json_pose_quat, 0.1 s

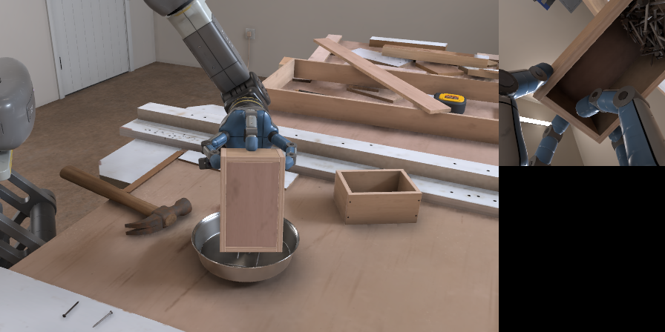R 397 -293 155, -32 -95 -6, 95 -32 -1, 71, tips 0 -42 123, 3 0 111, 0 42 123, -24 0 121. Camera 175 -863 442, 32 84 -43, 94 -35 2
{"arm": {"position": [0.397, -0.293, 0.155], "rotation": [0.397, 0.588, 0.430, -0.558], "gripper": 0.071, "thumb": [0.000, -0.042, 0.123], "index": [0.003, 0.000, 0.111], "middle": [0.000, 0.042, 0.123], "ring": [-0.024, 0.000, 0.121]}}

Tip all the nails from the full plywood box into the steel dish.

{"arm": {"position": [0.401, -0.280, 0.151], "rotation": [0.426, 0.550, 0.400, -0.597], "gripper": 0.056, "thumb": [0.000, -0.010, 0.111], "middle": [0.008, -0.004, 0.100], "ring": [-0.018, 0.009, 0.119]}}
